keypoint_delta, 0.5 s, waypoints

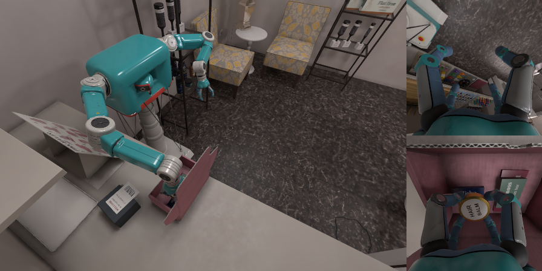R -109 777 302, -1 100 0, 98 1 22, 50, tips 0 -31 123, 32 0 123, 0 32 123, -32 0 123. L 28 872 1057, 22 97 -13, 52 0 86, 96, tips 0 54 123, 55 0 123, 0 -55 123, -55 0 123. Base. Camera 1696, 1 79 62, 100 -1 0

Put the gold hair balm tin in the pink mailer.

R499538499506501501497500500t500499500i501500500m500501500r499500500 L500500500503500504498500496t500499500i501500500m500500500r500500500 B500500500
